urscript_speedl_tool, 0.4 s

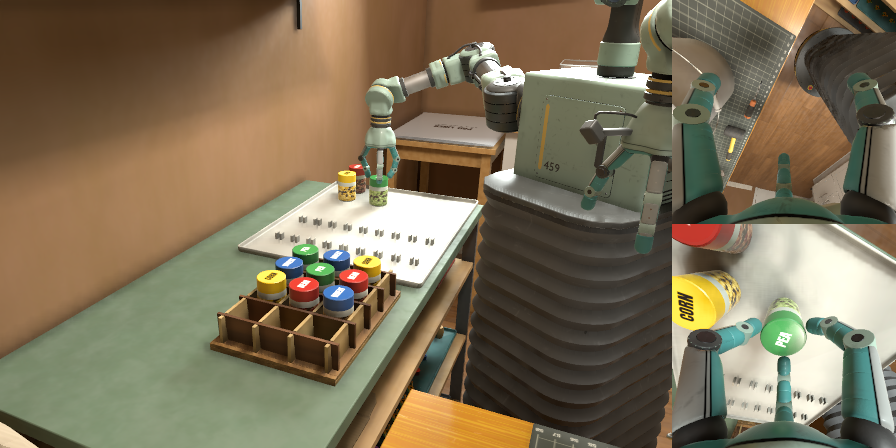R 130 498 1635, 0 100 0, 84 0 -54, 58, tips 0 -37 147, 32 18 147, -32 18 147. L 398 266 678, 0 100 0, -53 0 85, 142, tips 0 82 147, 71 -41 147, -71 -41 147. Base. Camera 594, 0 37 93, 100 0 0

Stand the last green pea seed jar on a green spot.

speedl(in_tool([0.000, -0.001, 0.021, 0.00, 0.00, 0.00]), a=5) # right
rq_move(189) # right
set_thumb([0.000, 0.033, -0.009]) # right
set_index([-0.043, -0.022, -0.014]) # right
set_middle([0.041, -0.023, -0.014]) # right
speedl(in_tool([0.000, 0.000, 0.000, 0.00, 0.00, 0.00]), a=5) # left
rq_move(0) # left
set_thumb([0.000, 0.000, 0.000]) # left
set_index([0.000, 0.000, 0.000]) # left
set_middle([0.000, 0.000, 0.000]) # left
set_base([0.000, 0.000, 0.000])
